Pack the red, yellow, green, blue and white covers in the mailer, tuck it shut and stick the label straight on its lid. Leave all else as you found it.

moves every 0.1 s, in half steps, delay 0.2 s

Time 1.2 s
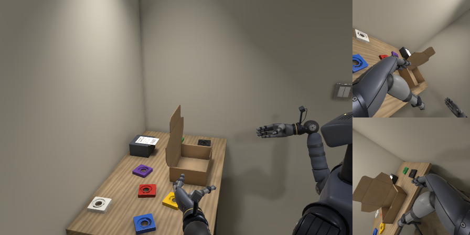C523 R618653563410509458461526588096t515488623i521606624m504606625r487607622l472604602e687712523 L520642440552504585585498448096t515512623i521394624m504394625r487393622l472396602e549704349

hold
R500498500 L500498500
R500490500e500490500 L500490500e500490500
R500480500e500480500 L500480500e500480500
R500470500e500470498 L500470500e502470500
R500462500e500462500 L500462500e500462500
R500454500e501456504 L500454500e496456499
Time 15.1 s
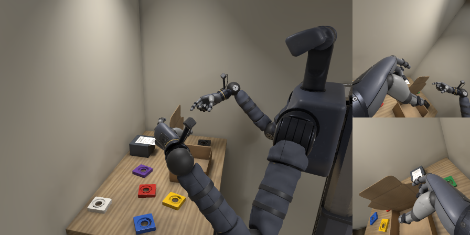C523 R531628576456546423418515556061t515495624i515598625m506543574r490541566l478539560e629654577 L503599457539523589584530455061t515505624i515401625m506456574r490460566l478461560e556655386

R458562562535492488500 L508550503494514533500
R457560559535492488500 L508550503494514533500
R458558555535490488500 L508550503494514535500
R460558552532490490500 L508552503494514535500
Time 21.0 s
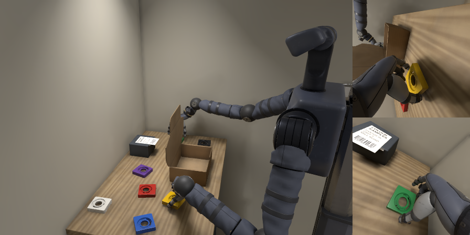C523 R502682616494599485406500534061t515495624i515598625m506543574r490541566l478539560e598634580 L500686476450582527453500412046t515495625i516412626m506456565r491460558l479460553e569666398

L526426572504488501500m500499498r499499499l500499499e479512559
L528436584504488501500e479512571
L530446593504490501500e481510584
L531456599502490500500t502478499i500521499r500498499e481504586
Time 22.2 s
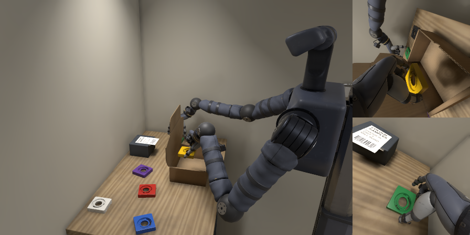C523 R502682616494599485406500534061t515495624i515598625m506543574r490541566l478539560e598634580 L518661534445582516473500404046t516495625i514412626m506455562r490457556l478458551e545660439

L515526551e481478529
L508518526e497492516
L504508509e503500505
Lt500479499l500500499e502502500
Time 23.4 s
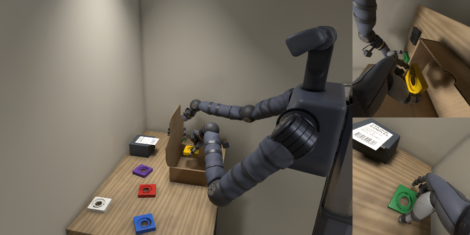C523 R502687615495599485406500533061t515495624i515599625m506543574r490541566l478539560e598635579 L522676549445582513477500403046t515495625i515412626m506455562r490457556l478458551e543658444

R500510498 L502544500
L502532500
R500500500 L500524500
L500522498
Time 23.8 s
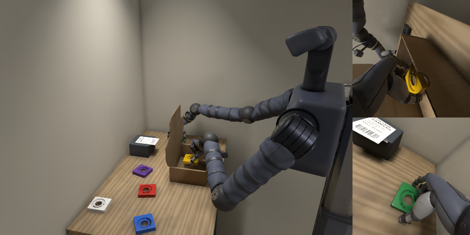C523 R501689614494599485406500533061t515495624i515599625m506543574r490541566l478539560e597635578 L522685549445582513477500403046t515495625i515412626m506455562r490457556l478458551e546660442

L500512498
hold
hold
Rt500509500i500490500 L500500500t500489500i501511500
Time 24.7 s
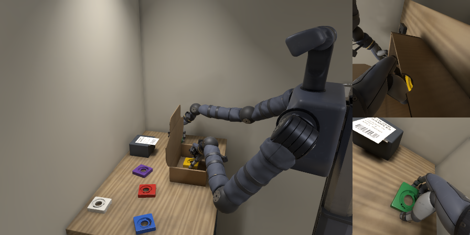C523 R501690614494599485406500533049t515503624i515590625m506543574r490541566l478539560e597635578 L522689549445582513477500403050t515497625i515410625m506455562r490457556l478458551e547661441

Rt500521499i501480499m500500497r500500497l501500497 Lm500501507r500504504l501502505
Rt501521499i502479499m500500497r500500497 Lm500501508r500501505l501501504
Rm500500497r500500497l501500498 Lm500500506r500501503l501502504
Rm500500497r500500497l500500498 Lm500500505r500499504l501501504
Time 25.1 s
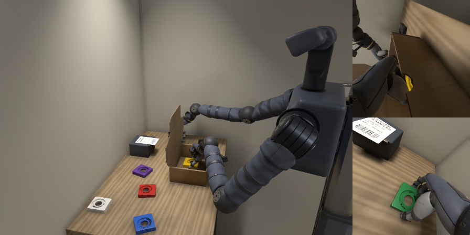C523 R501689614494599485406500533048t515504625i515589626m506544571r490541563l479539557e597635578 L522689549445582513477500403056t515502625i514405625m506457567r490459559l478460554e547661441

Rm500500497r500500497l500500498 Ll500500504
Lr500499503
Rm500500497r500501497l500501498 Lr500500502
R500492498 L500492500
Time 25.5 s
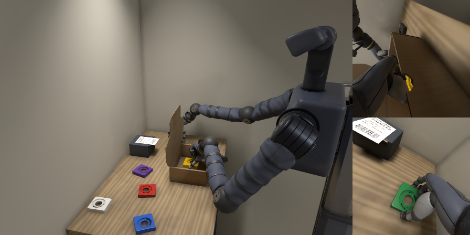C523 R501689615494599485406500533048t515504625i516589626m506544567r490540559l479540554e597635578 L522689549445582513477500403056t515502625i514405625m506457574r490459563l478461558e547661441

R502478498500496500500 L500478498r500501501
R509468494500488500500m500501498r499501499l500501498 L501454494r500501501
R521464485500478500500 L504430491
R531468477500470500500 L496418479500500498500t500503500i501497500
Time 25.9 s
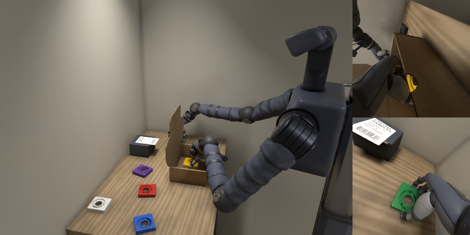C523 R502687614495599485405500531048t515504625i516589626m506544564r490541557l479541553e599635580 L522686548445582513477500403056t515502625i514405625m506457574r490459565l478461559e545660442

R538468472500466502500i500480499r500501499 L481420458499500494500
R543470467498464502500 L469438435502500490500
R543474463498464502500 L456460419508502489500i500499500
R546474459499462504500 L450480408514506490500
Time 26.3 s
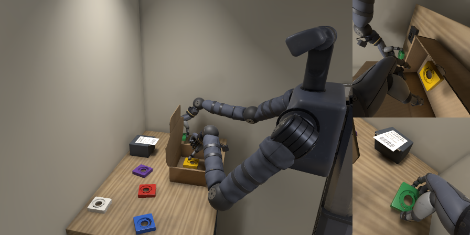C523 R509680609497599484400499509048t515504625i515589626m506545563r490542556l478541551e606638583 L520669542447584513477501403060t515505624i515402625m506457574r490460566l478460559e539656437

R546474458499462504500 L451490402517508495500
R547474456497464504500 L453500400522508500500
R545474451497464504500 L455508400526508505500
R542474447499464506500 L457514401529506507500
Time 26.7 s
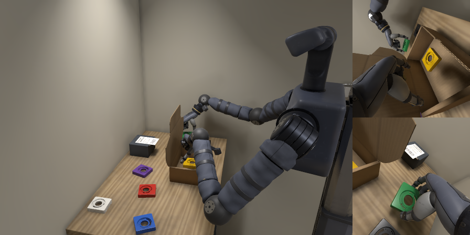C523 R519674600499599484402496481048t516504625i515589626m506545563r490543556l478541551e615641585 L510665522452584525473513405061t515505624i515401625m506457574r490460566l478460559e537654411

R537476444499464506500 L459520401531504510500
R530478444499466504500 L462524406526500513500
R519482451499470504500 L468524419520496512500e522444411
R514486454500472502500 L474522430519496509500e508436430
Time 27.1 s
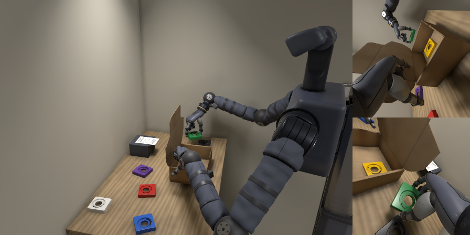C523 R528669589500599483411492456048t516504625i515589626m506545563r490543556l478541551e620643586 L501668501449574544467531411061t515505624i515401625m506457574r490460566l478460559e543644382

R508488453502472502500 L474522430515490509500e513444441
R503486450502472500500 L471524424508484510500e543484455
R497488449502470500500 L475524424503482509500e559510464
R494490452502472500500 L478522431497480506500e520472465
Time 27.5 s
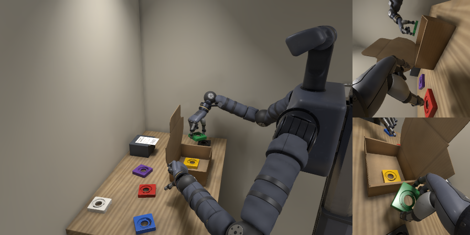C523 R530666578501599485422491437048t516504625i515589626m506545563r490543556l478541551e619643585 L495672485441564549470539413061t515505624i515401625m506457574r490460566l478460559e548634369

R490492455502474498500 L478518439493478503500e467416468
R485496457503474496500t499521499i502479499 L478514443491476503500
R482498454503470496500 L478514443486472501500
R479498449503466496500 L479512445482470499500
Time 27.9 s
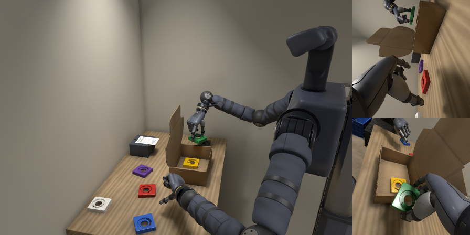C523 R529663568505599487437493423048t515504625i515589626m506545563r490543556l478541551e612642583 L490676470432563538482536409061t515505624i515401625m506457574r490460566l478460559e547622363

R477500449503466494500 L479510447478470496500
R475504449503466494500 L482512454477472494500
R474508453503468494500 L481512460477472494500
R480508462503474494500 L486510467479476494500
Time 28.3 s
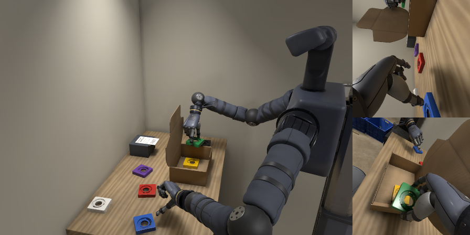C523 R525664557511599492458497409048t514504625i515589626m506545563r490543556l478541551e599638578 L485679458427567514503523403061t515505624i515401625m506457574r490460566l478460559e541611362

R490506478503484496500t502521499 L491508480485484495500e484488507
R497504491 L496504491491492496500e480482511
R499504496500498500500 L495502493494494499500e482482509
R499504496500496500500 L498504498494494497500e477480514
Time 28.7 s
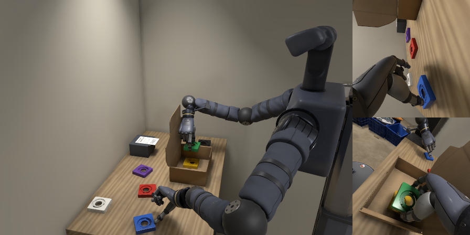C523 R521665551515599496474500404048t514504625i515589626m506545563r490543556l478541551e593635574 L482681451429570493519510402061t515505624i515401625m506457574r490460566l478460559e538609364

R499504494 L500506500494494497500e470474519
R499502494500498500500 L495504495494494499500e467466523
R499504496500498500500 L492506488494494499500e467460523
R498502498500498500500 L490510488492492497500e459454533
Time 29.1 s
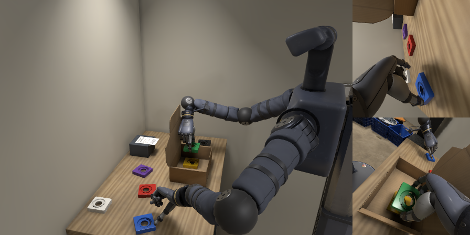C523 R521666549515599496476500403048t514504625i515589626m506545563r490543556l478541551e592635573 L481682450431571487523505403061t515505624i515401625m506457574r490460566l478460559e532603367

L488510486492492499500e463460534
R500498500 Le480474519
L499502496498498500500
hold
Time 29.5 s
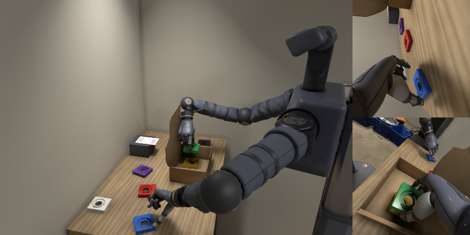C523 R521666549515599496477500403048t514504625i515589626m506545563r490543556l478541551e592635573 L479684447432571481528501404061t515505624i515401625m506457574r490460566l478460559e526596373

hold
R500514500 L494506497
R500530502 L487512494500502500500
R500550500 L481518493e502512498
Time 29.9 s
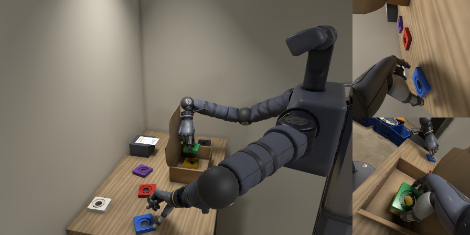C523 R521666549515599496477500403048t514504625i515589626m506545563r490543556l478541551e592636573 L479684447432571480528500404061t515505624i515401625m506457574r490460566l478460559e526596373

R500560500t503521499i501480499 L479522492e502520500
R502556498 L481522493e502518498
R502544500 L487516496e502516500
R500532502 L492508499
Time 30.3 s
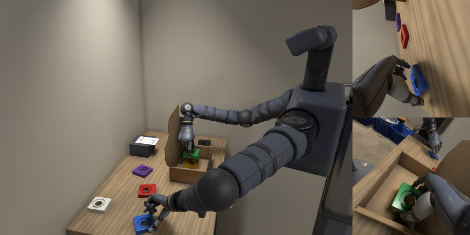C523 R521678549516599496477500403048t516504625i515589626m506545563r490543556l478541551e593639571 L475688445432571480528500404061t515505624i515401625m506457574r490460566l478460559e526599373

R502524500
R500512500
R500504500t500521499
hold
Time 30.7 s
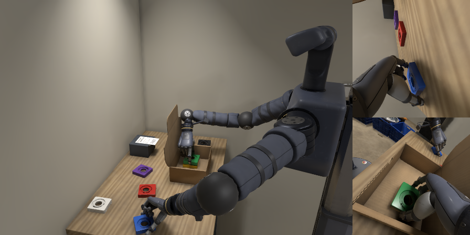C523 R521684549516599496477500403048t516504625i515589626m506545563r490543556l478541551e593640570 L473690445432571481528500404061t515505624i515401625m506457574r490460566l478460559e526600374

Rt500516500i501485500 Lt500496500i500504500
Rt500505500i500495500 Lt500488500i500512500
Rt500499500i500501500 Li500511500
Rt500498500i500502500 Lt500490500i500510500
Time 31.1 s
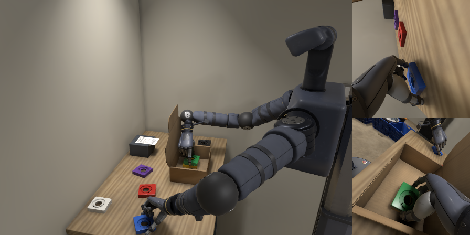C523 R521684549515599496477500403049t516503625i515590625m506545563r490543556l478541551e593640570 L473690445432571481528500404053t515500625i515407626m506457574r490460566l478460559e526600374

Rt500497500i500503500 Lt500496501i500504501
Rt500497500i500503500 Lt500488501i500512501m500500497r500500497l501500498
Ri500503500m500500501r500500501l500500501 Lt500481500i501519500
Ri500502500m500499505r500500503l500499503 Lm500500497r500500497l501500497
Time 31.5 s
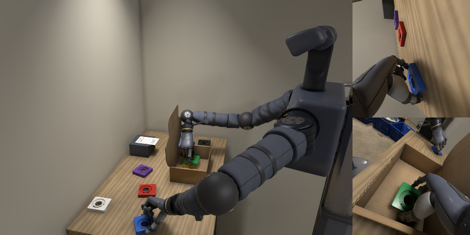C523 R521684549515599496477500403054t516500625i515593625m506545563r490543556l478541551e593640570 L473690445432571481528500404048t515497625i515410626m506457573r490460565l479460559e526600374

Rm500498507r500499503 Lt501480499i502520499m500500497r500500497
Rt499499500i500501500m500499507r500498506l501498505 Lm500500497l500500498
Rm500500506r500499504l500500504 Li501519499m500500497r500500497l500500498
Rr500500504l500500503 Lm500500497l500499498
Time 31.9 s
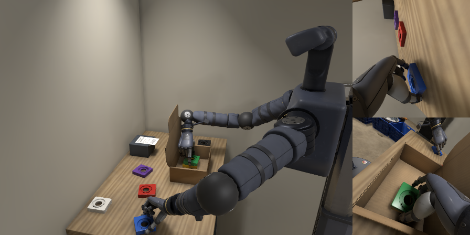C523 R521684549515599496477500403056t516498624i515595625m506543570r490541560l478540555e593640570 L473690445432571481528500404047t515496625i516411626m506456569r490460561l479460555e526600374

Rr500500502l500500502 Lm500500497r500499497l500499498
R500498500m500500501r500500502 L500498500
R500484498r500500502l501500501 L502486500500502500500m500499497r500499498l500499498
R503466494t500504500i500496500r500499502l501499501 L503474505504506499500
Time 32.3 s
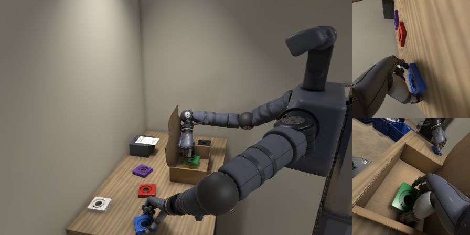C523 R521684549515599496477500403057t515498624i515596625m506543573r490541564l478540558e593640570 L473690445432571481528500404047t515496625i515411626m506456565r490459558l479459553e526600374

R506440491500502500500t500512500i500488500 L507470518511514496500
R509424494500506500500i500488500l500500501 L514470533518522493500m500499499r499499499
R522432512501516504500t500511500i500489500 L519474540520526491500
R538452535501528508500t500510500i500488500 L523478543522528492500
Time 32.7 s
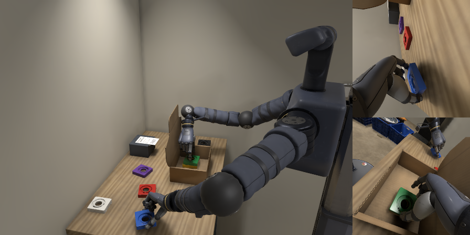C523 R522673548515599496475500403042t515507625i515585625m506543574r490540566l479539559e594639572 L475684449433574493518507402048t515496625i515411626m506455563r490458557l478459552e529598370

R552468560499534506500t500510500i500488500 L526480545523528496500
R558474571498530502500t500509500i500488500 L529482544523528498500
R550482564498522498500t500509500i500494500 L523488533516524499500
R536488549499514494500t500499500 L517492521512520500500
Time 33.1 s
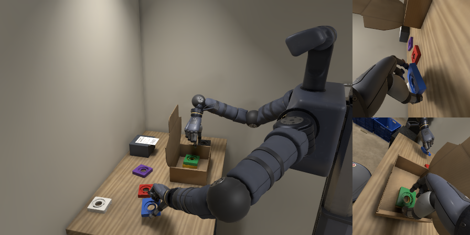C523 R532664559510599494454499411023t515519625i515571626m506543574r490540566l479539560e609642581 L481680460437575519498523403048t515496625i515411626m506455562r490458556l478459551e532600367

R527490541499508494500t500505499i501492498m500501499r500500499l500500499 L513492521512516500500
R527492543499508496500t500503500i500497500m500501501r500501500l501500500 L515492521510516502500e509522497
R534494549499510496500t500505500m500500501r500501500 L520490526509520504500
R539496556498512498500t500503500i500499500r500500501 L523490529511522504500
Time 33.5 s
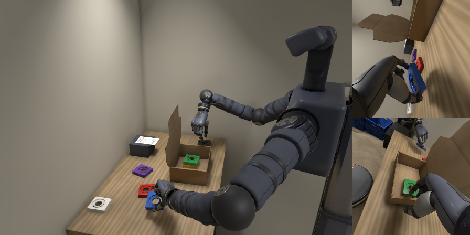C523 R539662569512599492447500415015t515524624i515564625m506544573r490540566l479539559e616641586 L484678465440573533485530406048t515496625i515411626m506455562r490458556l478459551e534605366

R537496555500512498500i500501500 L524486535513526508500
R529498544500510498500i500501500 L532486538510530510500
R519500530500508500500 L537486543510532514500
R510500514 L537484545507530519500
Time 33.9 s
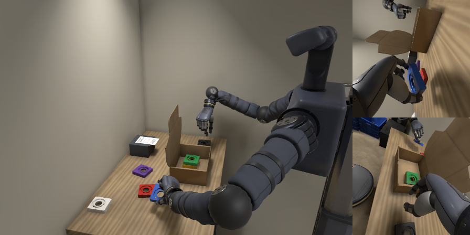C523 R546661580513599490440500420013t515527624i515566625m506543574r490540567l479539560e624639590 L490675472444566550466536413048t515496625i515411626m506455562r490458556l478459551e531604369

R503500505500502500500r500500499 L540482548504528523500
R500500500 L543480552501526527500
L545480557499520528500
L537482551496510524500
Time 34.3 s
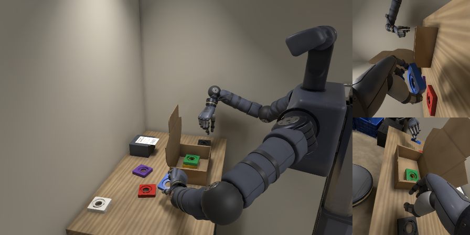C523 R548661582513599490438500422013t515527624i515566625m506543574r490540566l479539560e625639590 L498671484446555563443531424048t515496625i515411626m506455562r490458556l478459551e528606373

L534484547495504517500
L533484544495500515500
L531486544496500513500
L524490537495496507500
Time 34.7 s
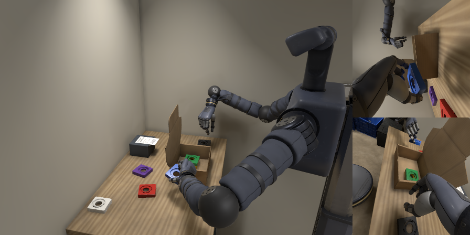C523 R548661582513599490438500422013t515527624i515566625m506543574r490540566l479539560e625639590 L506667495441549564435519426048t515496625i515411626m506455562r490458556l478459551e528614375

L517490531496492501500
L512492524496490499500
L510490526496490501500
L513492529496490501500
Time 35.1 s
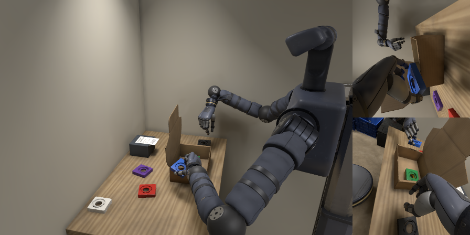C523 R548661582513599490438500422013t515527624i515566625m506543574r490540566l479539560e625639590 L510665501437549560438514423048t515496625i515411626m506455562r490458556l478459551e535630377

L514492533496488499500
L516492546491480494500
L518492556486472489500
R500500500 L518494558482470485500
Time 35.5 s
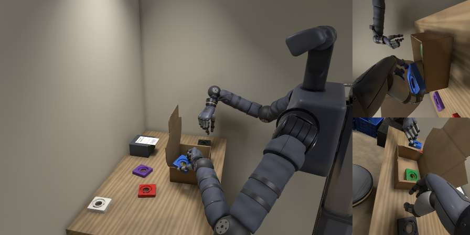C523 R547661582513599490438500422013t515527624i515566625m506543574r490540566l479539560e625639590 L512664509432553550447511416048t515496625i515411626m506455562r490458556l478459551e541645387

L514498555482472485500
L511504551482474485500
L510510545484476487500
L510514534488482490500
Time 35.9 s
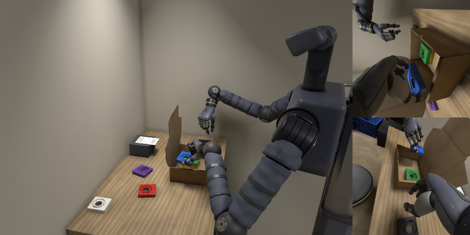C523 R547661582513599490438500422013t515527624i515566625m506543574r490540566l479539560e625639590 L515664520430566528467505406048t515496625i515411626m506455562r490458556l478459551e544659410

L510514524493488495500
L506508511496494497500
hold
hold
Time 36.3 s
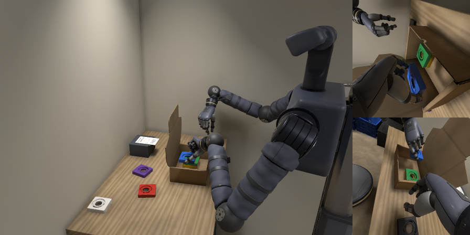C523 R547661582513599490438500422013t515527624i515566625m506543574r490540566l479539560e625639590 L517667525432571516477500403048t515496625i515411626m506455562r490458556l478459551e546662422

hold
L500512500
L500528500e518510493
L500546500500498502500e526514490
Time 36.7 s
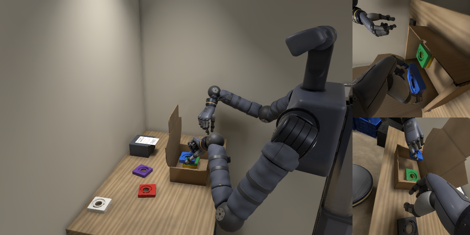C523 R547661582513599490438500422013t515527624i515566625m506543574r490540566l479539560e625639590 L517668525432571516477500403048t515496625i515411626m506455562r490458556l478459551e547662422

L500560500
L500562500500498500500
L500556500
L500544502502498500500
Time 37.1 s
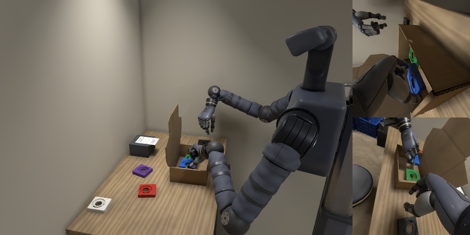C523 R547661582513599490438500422013t515527624i515566625m506543574r490540566l479539560e625639590 L517680525431571515478499402048t515496625i515411626m506455562r490458556l478459551e552665419

L500534500
L502526500
L502520498t500485500i501515500
L500512500t500495500i500505500
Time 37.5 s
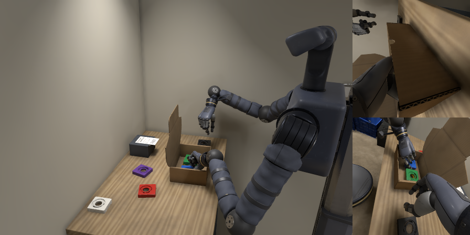C523 R547661582513599490438500422013t515527624i515566625m506543574r490540566l479539560e625639590 L517688525431571515479500402048t515496625i515411626m506455562r490458556l478459551e555666418

Lt500501500i500499500
Lt500502500i500498500
Lt500503500i500497500
hold
Li500497500m500501502r500501501l500501501
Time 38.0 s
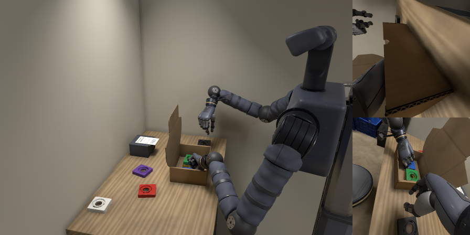C523 R547661582513599490438500422013t515527624i515566625m506543574r490540566l479539560e625639590 L517689525431571515479500402054t515500625i515407626m506455562r490458556l478459551e555666418

Lt500502500m500501505r500503503l500501504
Lm500501506r500501506l500501503
Li500499500m500500506l501502503
Lm500500506r500501503l501502503
Lm500501505r500500502l501501503
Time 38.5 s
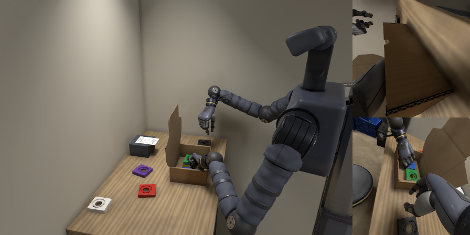C523 R547661582513599490438500422013t515527624i515566625m506543574r490540566l479539560e625639590 L517689525431571515479500402056t515502625i515405626m506456569r490460562l478460555e555666418

Lr500500502
L500498500r500500502l500500502
L502490500r500500502
L502478500
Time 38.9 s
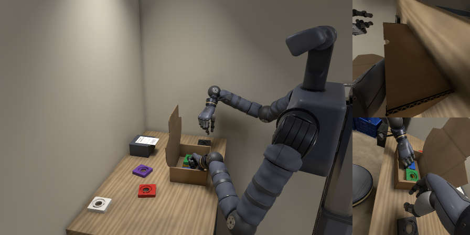C523 R547661582513599490438500422013t515527624i515566625m506543574r490540566l479539560e625639590 L517689525431571515479500402056t515502625i515404625m506457574r490460564l479461558e555666418

L504466503
L503456505t500503500i500497500l501499501
L503448505
L504444503498498500500
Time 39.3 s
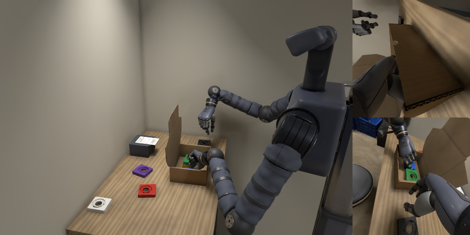C523 R547661582513599490438500422013t515527624i515566625m506543574r490540566l479539560e625639590 L518682526431571515479500402058t515503625i515403625m506457574r490460566l478461559e554665419

L505446497496496497500t500501500
L504450489495494495500
L500462478491492492500
L498472467488490490500
